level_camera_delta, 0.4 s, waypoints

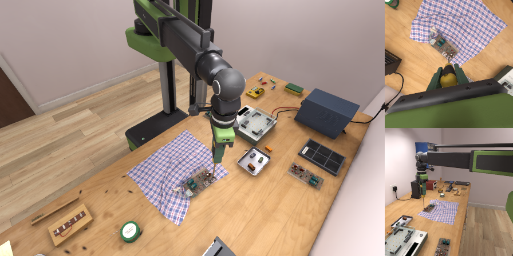R 91 483 371, 0 100 -1, -8 1 100, 33. Camera 646, 2 70 71, 100 -3 0

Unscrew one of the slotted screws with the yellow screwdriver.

R499501497501390501467
